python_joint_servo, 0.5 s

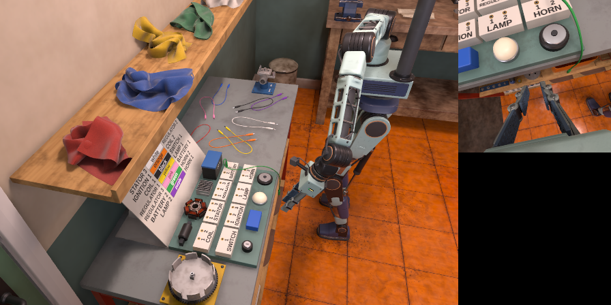R joints -74 77 11 58 -51 51 111, 272 620 789, 45 0 -89, 0 -100 1, 30. Torso joints 434. Base. Camera 243 1424 1721, 21 -72 -66, -97 -25 -3
arm.servo_j([-1.292, 1.342, 0.193, 1.016, -0.886, 0.887, 1.937])
arm.gripper.move(0.030)
torso.move(0.434)
base.move(0.000, 0.000, 0.000)

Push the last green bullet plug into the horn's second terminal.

arm.servo_j([-1.302, 1.291, 0.143, 1.171, -0.922, 0.796, 2.033])
arm.gripper.move(0.040)
